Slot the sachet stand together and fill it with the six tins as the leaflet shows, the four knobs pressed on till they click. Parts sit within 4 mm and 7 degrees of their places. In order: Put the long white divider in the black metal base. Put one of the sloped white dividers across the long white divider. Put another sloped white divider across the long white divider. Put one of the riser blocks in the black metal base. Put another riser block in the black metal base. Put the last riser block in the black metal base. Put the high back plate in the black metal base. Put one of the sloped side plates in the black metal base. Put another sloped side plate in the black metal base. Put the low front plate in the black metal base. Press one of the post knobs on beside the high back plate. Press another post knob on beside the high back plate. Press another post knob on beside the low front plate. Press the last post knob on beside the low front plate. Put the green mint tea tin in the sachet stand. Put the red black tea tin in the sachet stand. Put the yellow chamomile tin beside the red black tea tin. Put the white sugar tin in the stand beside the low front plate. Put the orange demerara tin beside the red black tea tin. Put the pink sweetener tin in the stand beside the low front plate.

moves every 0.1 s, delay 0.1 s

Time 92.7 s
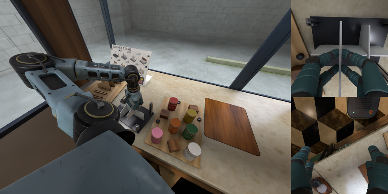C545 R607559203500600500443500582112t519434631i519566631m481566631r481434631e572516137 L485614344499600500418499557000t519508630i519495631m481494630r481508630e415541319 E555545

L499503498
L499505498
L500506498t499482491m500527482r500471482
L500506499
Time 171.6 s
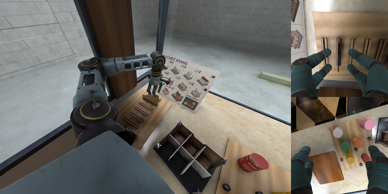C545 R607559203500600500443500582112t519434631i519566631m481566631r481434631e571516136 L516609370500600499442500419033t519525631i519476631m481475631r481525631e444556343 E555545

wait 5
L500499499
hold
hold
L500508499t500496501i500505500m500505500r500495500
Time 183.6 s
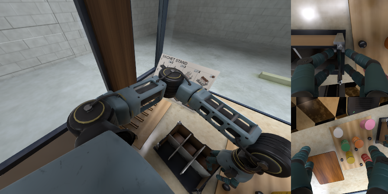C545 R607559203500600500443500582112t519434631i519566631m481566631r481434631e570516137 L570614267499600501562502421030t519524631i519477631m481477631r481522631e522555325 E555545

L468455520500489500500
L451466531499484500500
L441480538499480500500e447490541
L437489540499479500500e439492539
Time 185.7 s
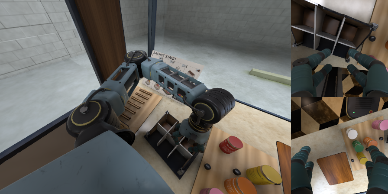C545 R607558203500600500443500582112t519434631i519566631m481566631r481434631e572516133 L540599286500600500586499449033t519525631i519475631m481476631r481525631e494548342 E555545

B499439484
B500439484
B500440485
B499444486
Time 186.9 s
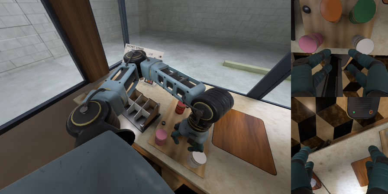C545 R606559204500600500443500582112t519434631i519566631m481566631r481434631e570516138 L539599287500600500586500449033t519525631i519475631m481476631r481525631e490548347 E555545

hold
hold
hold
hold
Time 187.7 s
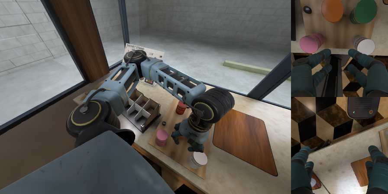C545 R607559203500600500443500582112t519434631i519566631m481566631r481434631e571516137 L539599288500600500587500450033t519525631i519475631m481476631r481525631e487548347 E555545

L474494559500486500500
L469493569500484500500
L466493575501483500500
L465492577501482500500
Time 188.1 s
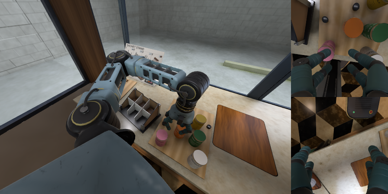C545 R607558203500600500443500582112t519434631i519566631m481566631r481434631e571516137 L531597308501600499594499465033t519525631i519475631m481476631r481525631e463550348 E555545

L465492578501481501500
L464492578501481501500
L463493577501481501500
L459494576501481501500
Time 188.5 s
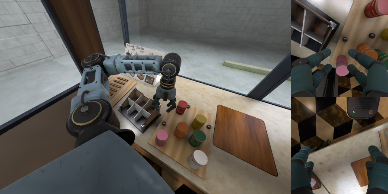C545 R607558203500600500443500582112t519434631i519566631m481566631r481434631e571516137 L520595334501600499599499485033t519525631i519475631m481476631r481525631e443552343 E555545

L455496573501480501500
L449498569501479501500
L444500565502478501500
Re500499501 L438503560502478501500e472505480
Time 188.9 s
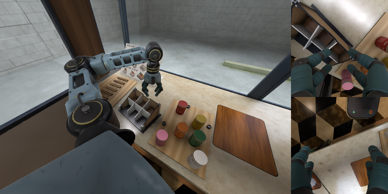C545 R607558203500600500443500582112t519434631i519566631m481566631r481434631e571516137 L505594358501600498600499508033t519525631i519475631m481476631r481525631e431553337 E555545

L434505554502478501500e473506479
L429509546501478500500e474506477
L425512539501478501500e474505475
L421514531501478501500e474505473
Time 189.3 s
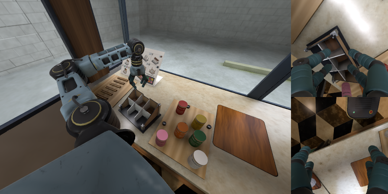C545 R607558203500600500443500582112t519434631i519566631m481566631r481434631e571516137 L483596376501600499594499533033t519525631i519475631m481476631r481525631e422555329 E555545

L419516523501479501500
L417518515501480501500
L416519509501481501500
L416520504501481501500e480504469
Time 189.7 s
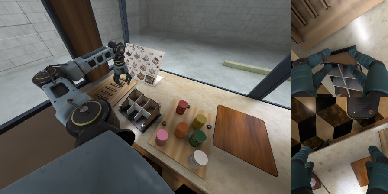C545 R607558203500600500443500582112t519434631i519566631m481566631r481434631e571516137 L457601384501600499584499555033t519525631i519475631m481476631r481525631e414555319 E555545

L416521501501481501500e483506471
L416522499500482501500e486506473
L417522498500482501500e490504480
L417522497500482501500e493505485
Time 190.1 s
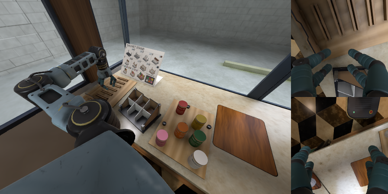C545 R607559203500600500443500582112t519434631i519566631m481566631r481434631e571516137 L429609385501600500570499571033t519525631i519475631m481476631r481525631e409557310 E555545

L418522497501482501500
L421521497501483501500
L428520498501484502500
L446521498501488502500
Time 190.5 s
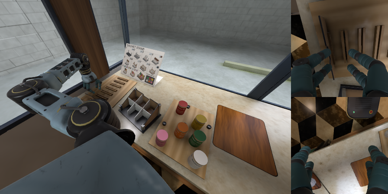C545 R607559203500600500443500582112t519434631i519566631m481566631r481434631e572516137 L403617384502600500555499584033t519525631i519475631m481476631r481525631e408559309 E555545

L465521499500492502500
L483516499
L493508500
hold
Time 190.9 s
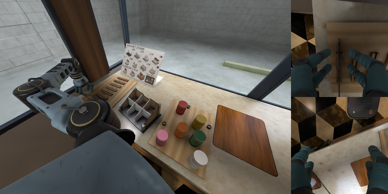C545 R607559203500600500443500582112t519434631i519566631m481566631r481434631e572516137 L391623384501600499547500588033t519525631i519475631m481476631r481525631e410560311 E555545

hold
hold
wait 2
L501499499
L502499498
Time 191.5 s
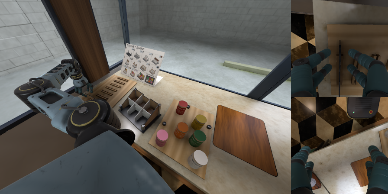C545 R607559203500600500443500582112t519434631i519566631m481566631r481434631e572516137 L391623384500600500547500589033t519525631i519475631m481476631r481525631e409560311 E555545

hold
hold
hold
L501506499t500495500i500505500m500505500r500495500
L502512499e501508500
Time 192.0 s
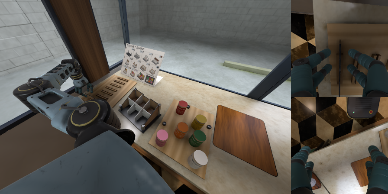C545 R607559203500600500443500582112t519434631i519566631m481566631r481434631e571516137 L391623384500600500547500589033t519525631i519475631m481476631r481525631e409560310 E555545

L503517499t500495500i500505500m500505500
L502517500t500495500i500505500m500506500r500495500
L501514499t500495500i500505500m500505500r500495500
L501510499t500495500i500505500m500505500
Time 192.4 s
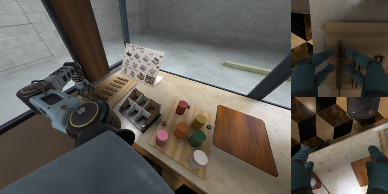C545 R607559203500600500443500582112t519434631i519566631m481566631r481434631e572516137 L392629384500600500547500589020t519518631i519482631m481482631r481519631e410563311 E555545

L500505499501500500500t500495500i500505500m500506500r500495500
L500502499t500495500i500505500m500505500r500495500
Lt500495500i500505500m500506500
Lt500495500i500505500m500506500r500495500
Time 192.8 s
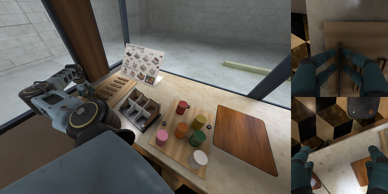C545 R607559203500600500443500582112t519434631i519566631m481566631r481434631e572516137 L392631384500600500547500589008t519512631i519487631m481488631r481514631e410563310 E555545

Lt500495500i500505500m500506500r500495500
Lt500495500i500505500m500503500
Lt500500499i500505500m500500499r500495500
Lt500501499i500500499r500495500
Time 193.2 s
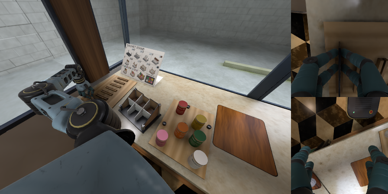C545 R607559203500600500443500582112t519434631i519566631m481566631r481434631e571516137 L392631384500600500547500588001t519508632i519491632m481491632r481509631e410563310 E555545

Lt500491496i500512494m500514494r500489495
Lt500482492i500523487m500525487r500479488
Lt500478488i500531480m500533479r500471480
Li500531480
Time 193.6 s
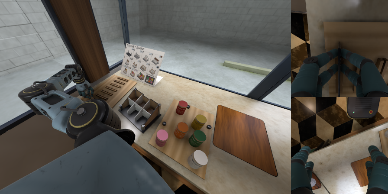C545 R607559203500600500443500582112t519434631i519566631m481566631r481434631e572516137 L392631384500600500547500588000t519506630i519493631m481493631r481507631e410563310 E555545

hold
hold
L502486499
L506474497500501500500
L522469489500503499500
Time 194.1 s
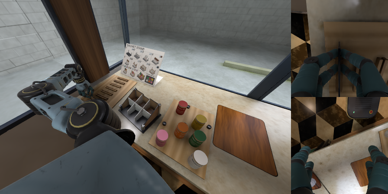C545 R607559203500600500443500582112t519434631i519566631m481566631r481434631e572516137 L392628383500600500547500588000t519506630i519493631m481493631r481507631e409562309 E555545

L541471480499505498500e489494473
L558477472499507497500e488498468
L568481467499509497500e490499471
L573485465498510497500e492498473
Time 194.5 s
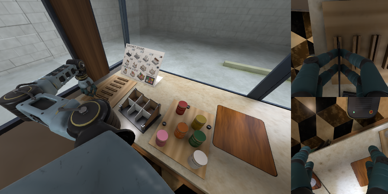C545 R607559203500600500443500582112t519434631i519566631m481566631r481434631e572516137 L408619376501600500553499585000t519506630i519493631m481493631r481507631e405560300 E555545

L575486464498510496500e495499481
L575487463497510496500e497500487
L575487463497509496500e498499492
L575487464497510496500
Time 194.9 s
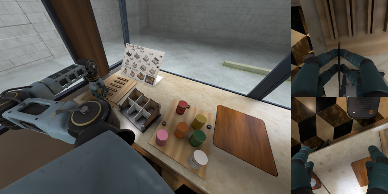C545 R607558203500600500443500582112t519434631i519566631m481566631r481434631e571516137 L433615365504600499562499578000t519506630i519493631m481493631r481507631e404559294 E555545

L574487464497509496500e501500506
L571489466497509496500e502503511
L563494469497508496500e505504517
L546505477498506497500
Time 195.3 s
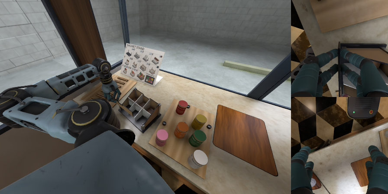C545 R607558203500600500443500582112t519434631i519566631m481566631r481434631e571516137 L457611354506600496570498572000t519506630i519493631m481493631r481507631e404559297 E555545

L527516486498504498500
L512515493
L504509497
hold
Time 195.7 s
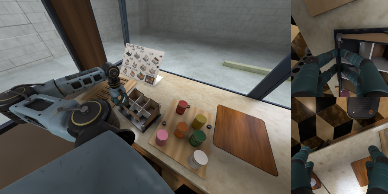C545 R607558203500600500443500582112t519434631i519566631m481566631r481434631e571516137 L463615350507600494572499569000t519506630i519493631m481493631r481507631e405559300 E555545

hold
L500500499
hold
L501501499
L502502499499500501500
L502504499
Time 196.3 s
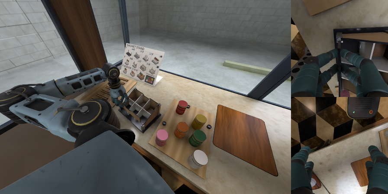C545 R607558203500600500443500582112t519434631i519566631m481566631r481434631e571516137 L464615350508600494572498569000t519506630i519493631m481493631r481507631e405559300 E555545

L502505499498500501500
L501506499499500501500
L500506500
L500506500
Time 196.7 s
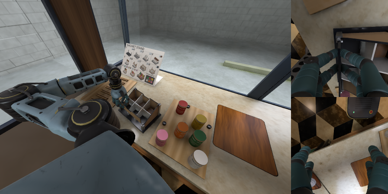C545 R607558203500600500443500582112t519434631i519566631m481566631r481434631e571516137 L464617350506600492572501569000t519506630i519493631m481493631r481507631e405558301 E555545

L499506500
L499505500
hold
hold
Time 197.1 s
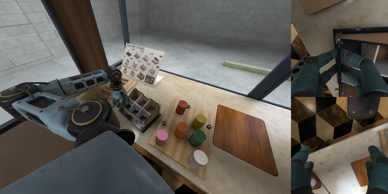C545 R607558203500600500443500582112t519434631i519566631m481566631r481434631e571516137 L464619350506600492572501569000t519506630i519493631m481493631r481507631e405558302 E555545

hold
L499503500i500530481m500532478r500473482
L499505500
L499506501500498500500
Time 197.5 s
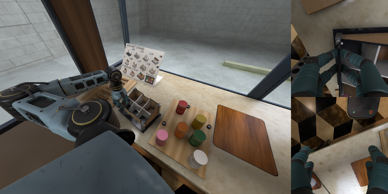C545 R607558203500600500443500582112t519434631i519566631m481566631r481434631e571516137 L464620350506600493572501569000t519506630i519493631m481493631r481507631e405558302 E555545

L499505501500496500500e500505499
Le500505499
hold
hold
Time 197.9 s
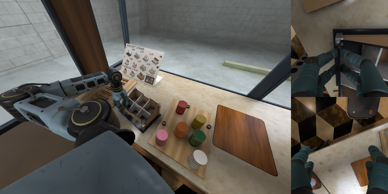C545 R607559203500600500443500582112t519434631i519566631m481566631r481434631e571516137 L464622350506600493570501571000t519506630i519493631m481493631r481507631e405559302 E555545

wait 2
L499501501
L500503500501500502500
L500505500502500503500
L500506499503500503500
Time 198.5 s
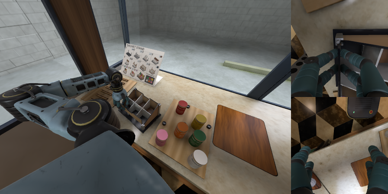C545 R607558203500600500443500582112t519434631i519566631m481566631r481434631e571516137 L465622350505600494570501571000t519506630i519493631m481493631r481507631e406559303 E555545

L500506499503500503500
L500507499503500503500
L500507499
L500507499502500502500
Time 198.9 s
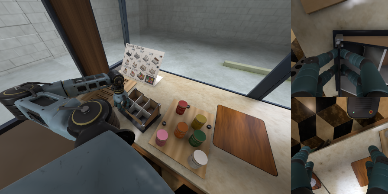C545 R607558203500600500443500582112t519434631i519566631m481566631r481434631e571516137 L465625350501600497570501571000t519506630i519493631m481493631r481507631e406558303 E555545

L500506499
L500506499501500501500
L500506499501500501500
L500506499
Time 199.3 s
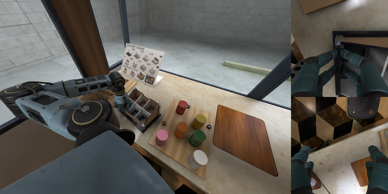C545 R607558203500600500443500582112t519434631i519566631m481566631r481434631e571516137 L465627349500600498570501571000t519506630i519493631m481493631r481507631e406558304 E555545

L500506499
L500506499
L500506500
L500506500
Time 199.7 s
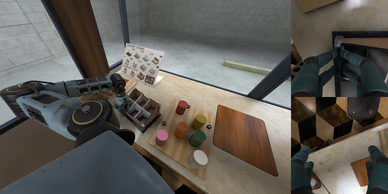C545 R607558203500600500443500582112t519434631i519566631m481566631r481434631e571516137 L465629349499600499570502571000t519506630i519493631m481493631r481507631e406558304 E555545

L500505499
L500503499
hold
hold
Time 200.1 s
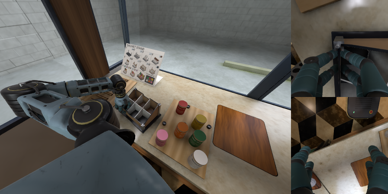C545 R607558203500600500443500582112t519434631i519566631m481566631r481434631e571516137 L465630350499600499570501571000t519506630i519493631m481493631r481507631e407558305 E555545

L500500500
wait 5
L500499499t500487493i500520489m500522487r500481490
Lt500497499i500505498m500506498r500495498
Lt500502500i500498500m500498500r500502500
L500497499t500503500i500496500m500496500r500503500
L500485500t500506500i500494500m500493500r500506500
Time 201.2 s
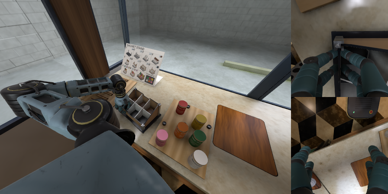C545 R607558203500600500443500582112t519434631i519566631m481566631r481434631e571516137 L465630349499600499570502571001t519508631i519490631m481491632r481509631e407558305 E555545

L501470500t500518500i500483499m500482499r500517499
L507451500500499500500t500515501i500486500m500486500r500514500e500500500
L517439501t500510500i500490500e505502512
L537440503500498500500i500497500e516501535
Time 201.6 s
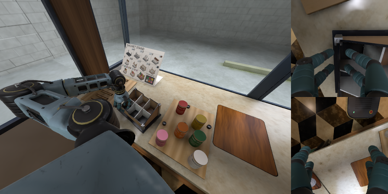C545 R607558203500600500443500582112t519434631i519566631m481566631r481434631e571516137 L466619350499600499570501572030t519524631i519477631m481477631r481522631e407557305 E555545

L557449505500496500500e527496555
L572460506500495500500e543495569
L580467506500495500500
L584472506500495500500
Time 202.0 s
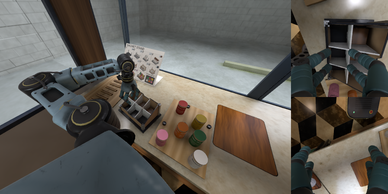C545 R607558203500600500443500582112t519434631i519566631m481566631r481434631e571516137 L485602351499600499567501575033t519525631i519476631m481475631r481524631e418556325 E555545

L586476505501495499500
L587483505501495499500
L588489505501494499500
L588496505501494499500
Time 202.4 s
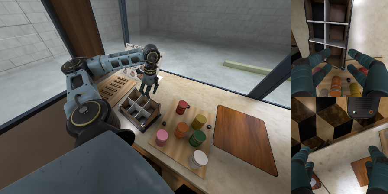C545 R607558203500600500443500582112t519434631i519566631m481566631r481434631e571516137 L513595354498600499562502578033t519525631i519476631m481475631r481524631e443552343 E555545

L588503505501494498500e582492521
L588511505501495498500
L586516506502495498500
L585521506502495498500
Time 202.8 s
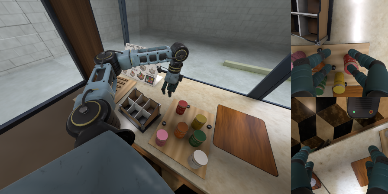C545 R607558203500600500443500582112t519434631i519566631m481566631r481434631e571516137 L542596356498600498557502582033t519525631i519476631m481475631r481524631e471549349 E555545

L584525506502494498500
L580526506502495498500
L572526505502495498500
L554526504
